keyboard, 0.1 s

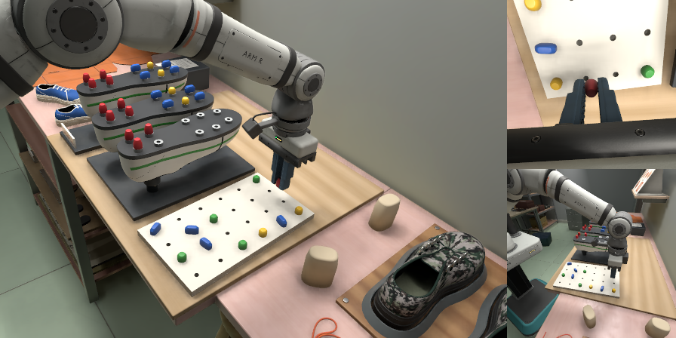R 99 476 623, 0 100 0, -63 0 78, 14. Camera 558, 5 59 81, 100 -9 0

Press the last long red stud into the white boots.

> a16 r14 x14
